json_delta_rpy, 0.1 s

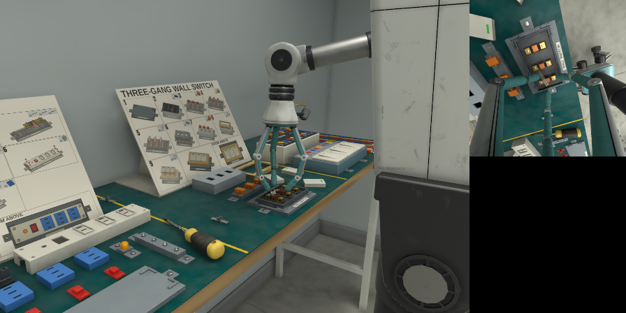R 391 -384 51, -4 10 -99, -66 75 10, 42, tips 0 -28 199, 23 13 199, -24 14 199. Base. Camera -28 354 359, 57 -77 -27, -80 -59 1

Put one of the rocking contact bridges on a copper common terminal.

{"arm": {"position": {"x": 1.7, "y": -1.5, "z": 0.7}, "rotation": {"roll": 3.2, "pitch": -0.5, "yaw": 5.4}, "grip": 0.25, "thumb": {"thumb_x": 0.0, "thumb_y": -1.1, "thumb_z": 0.0}}}
